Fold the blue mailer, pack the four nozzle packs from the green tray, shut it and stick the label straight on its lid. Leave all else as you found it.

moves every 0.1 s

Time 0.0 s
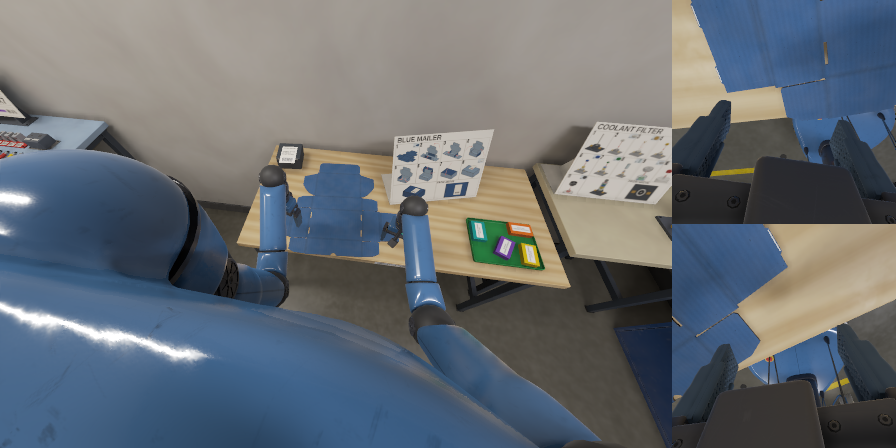C560 R559698341500600500590500456094e557645261 L455687361500600500590500457094e458654285 E526559

R500500500500500500460 L500500500500500500460
R504499486500499500460 L508505492501501500460
R510498465500498499460 L520512479503503501460
R515498452500497499500 L528513470503504502460
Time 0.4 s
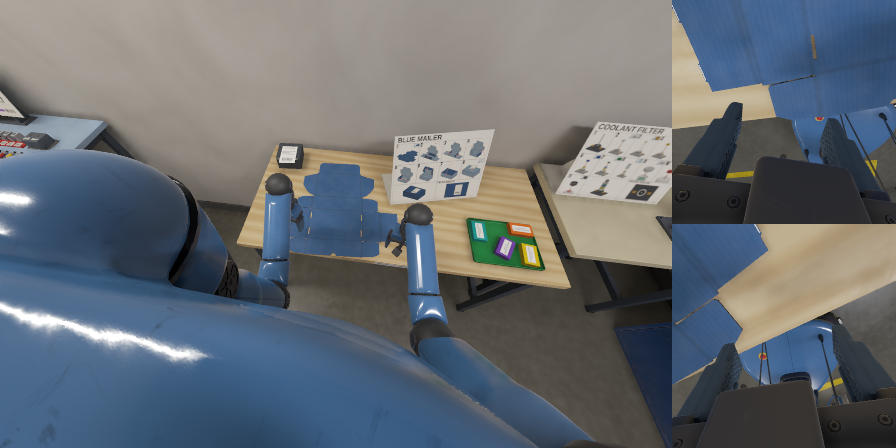C560 R562698331501600500591499458079e558648254 L461691354499600503589502454067e459655278 E526559

R516497448499496499460 L531510466502505502460
R515497448499496498460 L531509465501505501460
R515498449499497498460 L530508466500505501460
R515498450498497499460 L530507467499505501469
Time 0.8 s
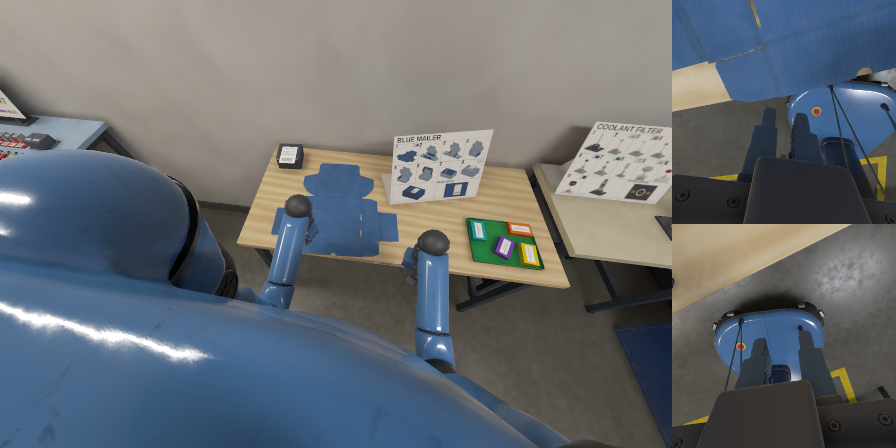C560 R569697309503600500593497463021e558654234 L475694340496600504585505447010e458656264 E526559

R515498450498496499472 L530506467498505501500
R515498450499496498500 L522504475
R515498450499497498500 L509501488
R511499463499498499500
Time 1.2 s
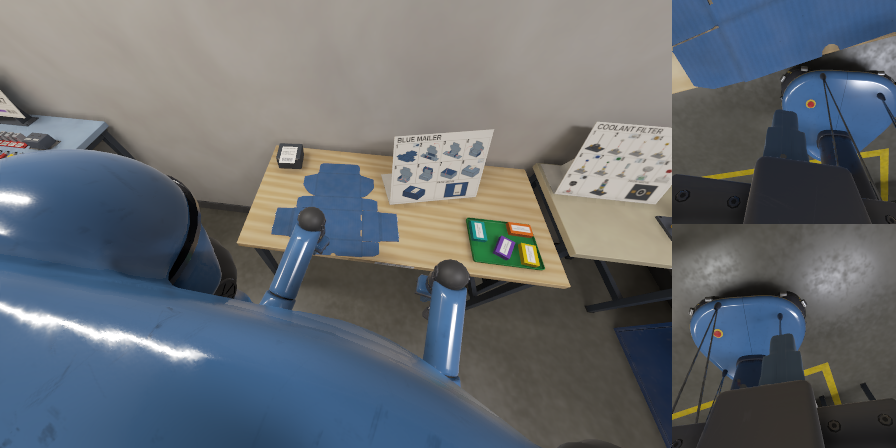C560 R575696287504600499595495468000e555656215 L482696331495600503583506444000e456656257 E526559

R504499484
hold
hold
hold
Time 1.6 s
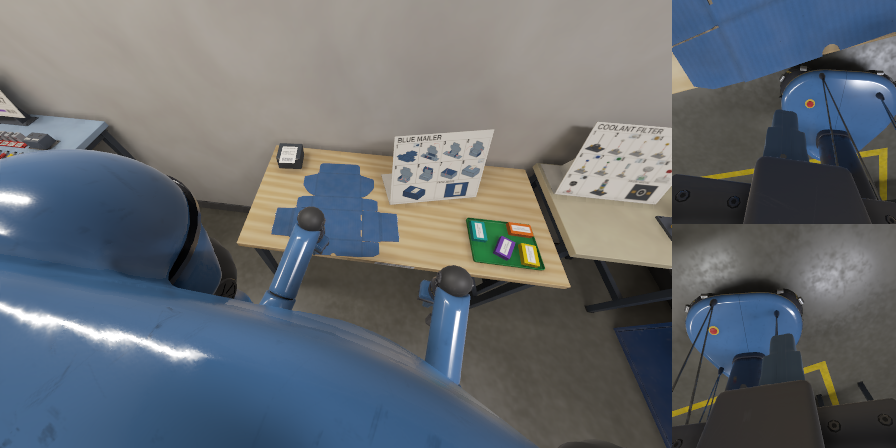C560 R576696285505600498595495469000e554656210 L482696331496600503583505444000e456655257 E526559

hold
R500500499
L501499499
hold
